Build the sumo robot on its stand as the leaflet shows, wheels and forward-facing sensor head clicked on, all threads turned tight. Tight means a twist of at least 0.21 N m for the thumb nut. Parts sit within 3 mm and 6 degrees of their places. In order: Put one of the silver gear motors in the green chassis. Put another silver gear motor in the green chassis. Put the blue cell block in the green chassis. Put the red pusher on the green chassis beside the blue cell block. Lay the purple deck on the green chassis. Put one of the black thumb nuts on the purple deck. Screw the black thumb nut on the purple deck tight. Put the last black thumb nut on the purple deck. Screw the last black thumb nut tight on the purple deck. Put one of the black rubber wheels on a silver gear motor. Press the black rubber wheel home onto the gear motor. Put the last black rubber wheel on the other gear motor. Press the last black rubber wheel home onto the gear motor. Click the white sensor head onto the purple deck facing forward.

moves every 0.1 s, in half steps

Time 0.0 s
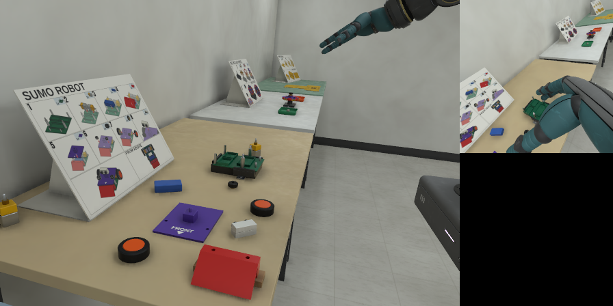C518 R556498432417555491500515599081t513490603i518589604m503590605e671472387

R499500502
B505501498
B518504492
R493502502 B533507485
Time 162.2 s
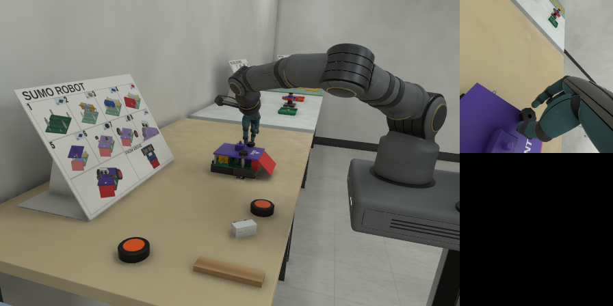C518 R522572500499600499537501593020t516517605i513563606m506537555e561508413

R504500500503352499500t497498500i499500500m500499506
R504502501503360499500m500500504
R502500501504384501500m500500503
R498498499504412501500
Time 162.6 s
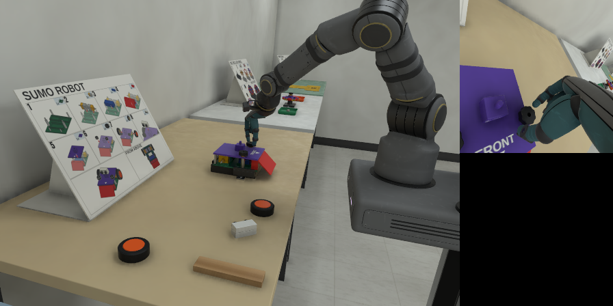C518 R523572499501600498468502595022t513515605i513563606m506536561e576485424

R496494500501432503500
R497496501501442503500
R497496501499446502500
R499496502499448502500
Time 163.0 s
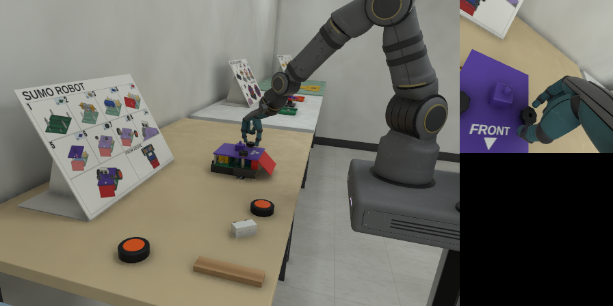C518 R523573499501600500430501572022t513515605i513563606m506536562e586475441

R497494501500450500500
R499492504502452501500e545490570
R499492502502452501500e536496558
R499494502499452502500
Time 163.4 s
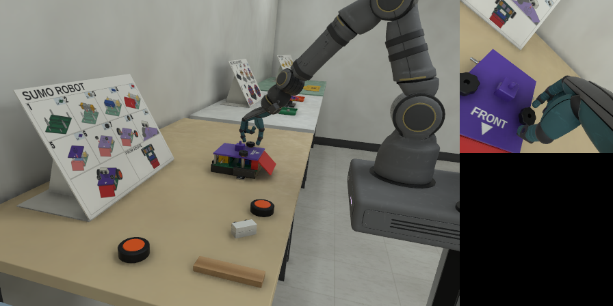C518 R523572499501600500414501550022t513515605i513563606m506536562e594473454

R497496501499452502500
R497498501499450502500
R497498501500424500500
R497498501500392500500
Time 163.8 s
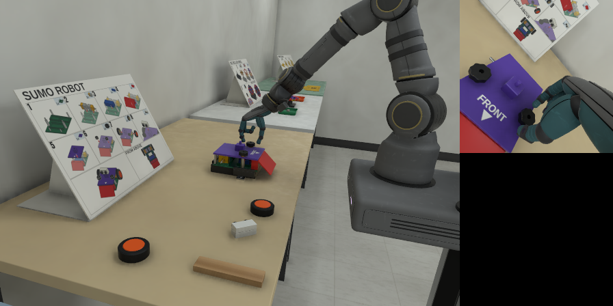C518 R523572499501600501402501522022t513515605i513563606m506536562e597474461

R499500502499366502500
R501500503497356501500
R503500503497352501500
R503500503500350500500
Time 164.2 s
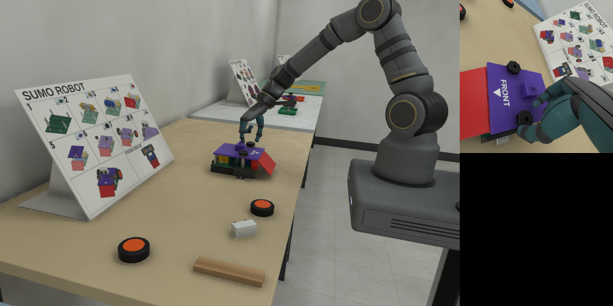C518 R522572499500600501410500457022t513515605i513563606m506536562e593481474

R503504503500350500500
R502508501501350498500
R502514501499352497500
R501516503499358497500
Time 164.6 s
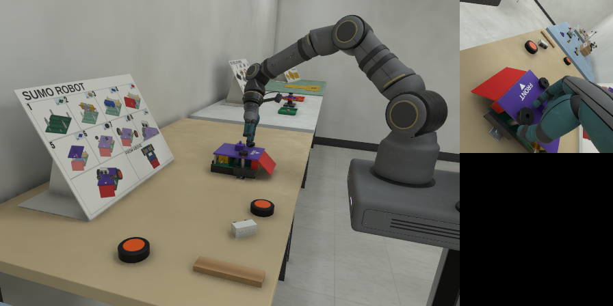C518 R523573500499600501484501401022t513515605i513563606m506536562e582494484

R501514503499396497500
R502508501501440498500
R500502500
hold
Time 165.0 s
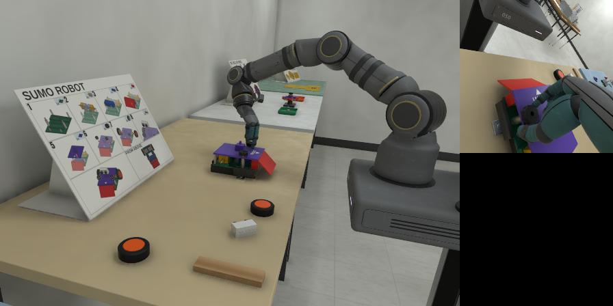C518 R523575500500600500529500404022t513515605i513563606m506536562e575503485

hold
hold
R500498500500504500500t500505500i500493500
R500498500497506501500
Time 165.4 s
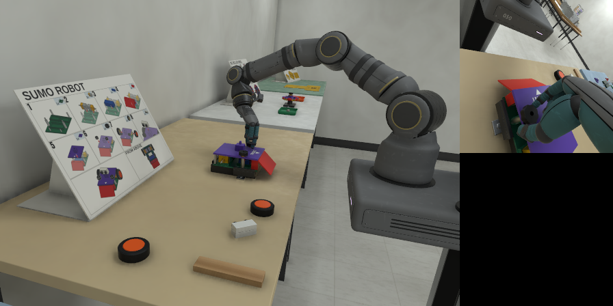C518 R523575500500600500529500404018t513517605i512560606m506536562e575503485

Ri500493500
Rt500504500i501493500
R500500500500510500500t499504500i500498499
R500500500500526500500t499504500i500499499
